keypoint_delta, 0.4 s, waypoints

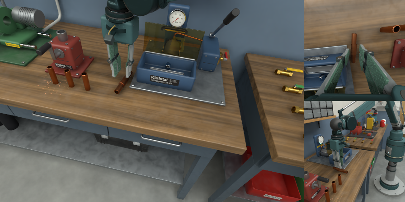R -84 451 591, -1 100 0, -95 -1 32, 37. Camera 528, 5 72 69, 100 -7 0

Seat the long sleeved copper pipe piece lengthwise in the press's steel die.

R498545499502499500502500500
